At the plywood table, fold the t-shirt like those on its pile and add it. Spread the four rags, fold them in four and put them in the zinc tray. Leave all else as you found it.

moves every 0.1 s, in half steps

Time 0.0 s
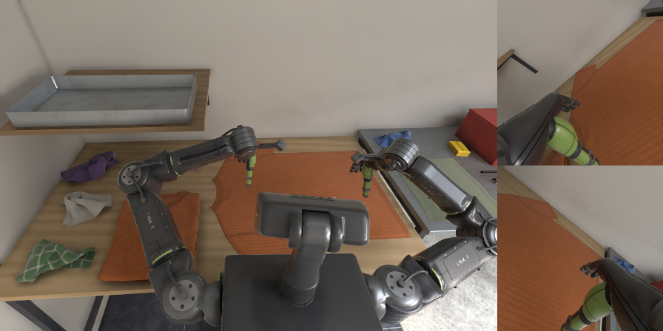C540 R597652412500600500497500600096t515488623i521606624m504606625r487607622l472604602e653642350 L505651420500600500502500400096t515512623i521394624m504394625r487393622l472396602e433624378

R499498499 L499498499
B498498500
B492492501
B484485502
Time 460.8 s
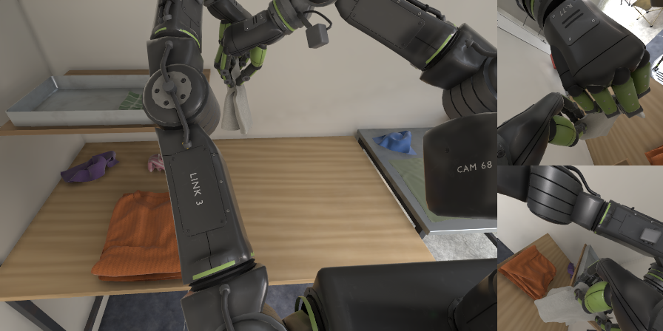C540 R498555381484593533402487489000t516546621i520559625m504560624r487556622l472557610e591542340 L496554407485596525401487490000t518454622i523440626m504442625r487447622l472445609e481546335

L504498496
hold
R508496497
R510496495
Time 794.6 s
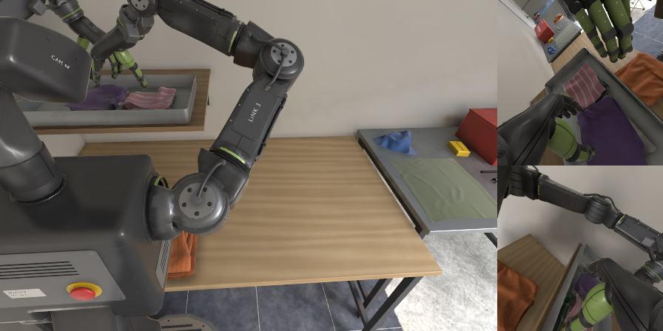C540 R423569410491598520401493492096t515488623i521601626m504606625r487606622l473601604e518551387 L392576447475597505403475493071t515496625i521410626m504410626r487410621l472409608e352551384

R505498494 L489480488507500493500t500505500i500496500m500495500r500495500l500497499e478492489
R504498496 L489480488505500491500l500496499e481492488
R504498496 L489482488505500491500t500505500i500496500m500496500r500495500l500495498
R505498494 L489482488507500493500
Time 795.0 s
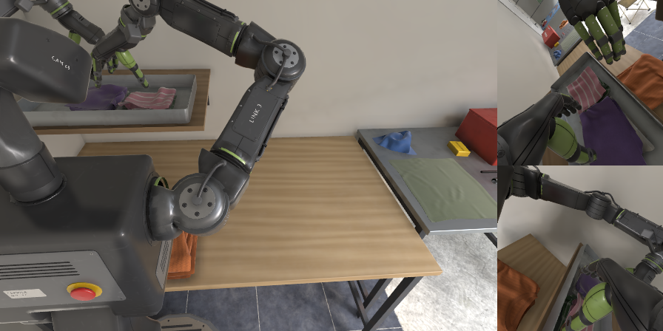C540 R424569409491598520401493492096t515488623i521601626m504606625r487607622l473601604e519551386 L390572446481598509402481492081t515501625i521405626m504405626r487404622l472404607e346550381

R504498496 L491482489505502494500t500504500i500496500m500497500r500497500l500497499
R504498496 L492486491504502496500t500502500l500498499
L495490493504500496500
L498492496
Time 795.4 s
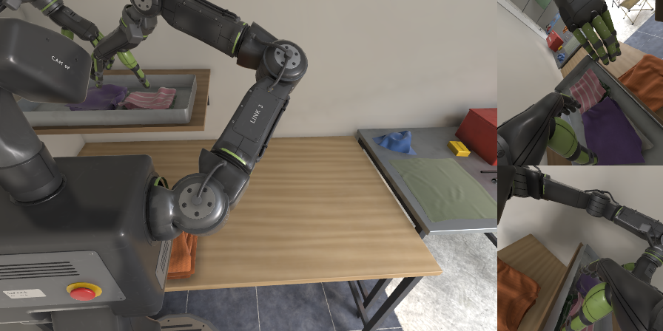C540 R425569409491598520401493492096t515488623i521601626m504606625r487607622l473601604e520551386 L389569444485598513401486492088t515505624i521401626m504402626r487402622l472402606e342550379

hold
L500498497
hold
hold
B494498500
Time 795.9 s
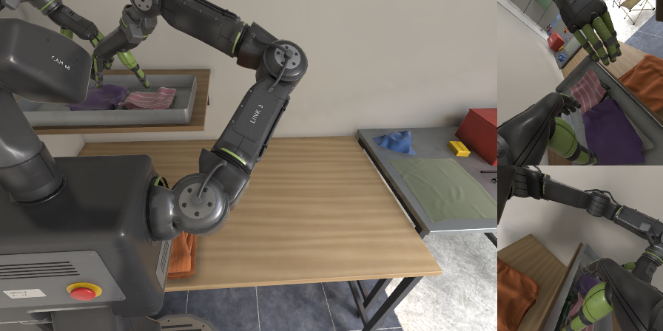C540 R425569409491598520401493492096t515488623i521601626m504606625r487607622l473601604e520551386 L389569444485598513401486492088t515505624i521401626m504402626r487401622l472402606e342550379

B484495500
B472492499
B462490499
B452487499
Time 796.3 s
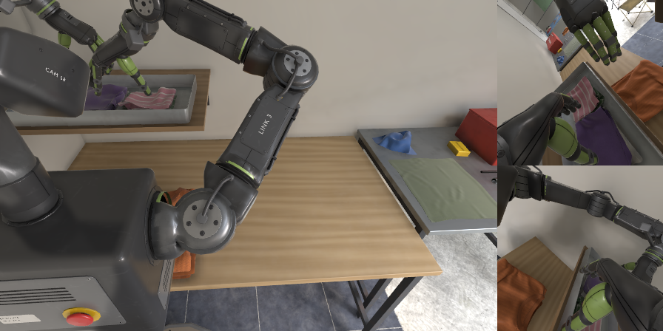C540 R429569396492598520401493492096t515488623i521601626m504606625r487607622l473601604e524551375 L393569432485598513401486492088t515505624i521401626m504402626r487401622l472402606e345549368

B445484499
B440483499
B438482498
B437482498
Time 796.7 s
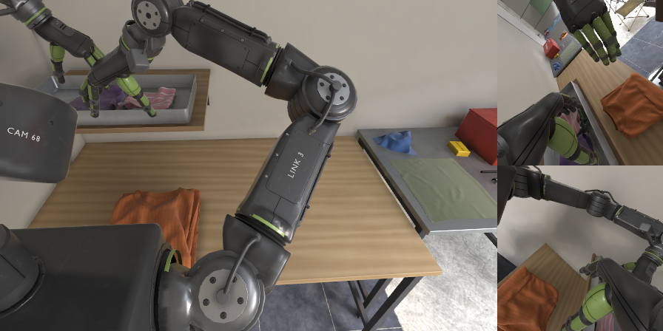C540 R439569370491598520401493493096t515488623i521601626m504606625r487607622l473601604e533551350 L404569406485598513401486493088t515505624i521401626m504402626r487401622l472402606e355550344

B438483499
B442484499
B448485499
B455487499
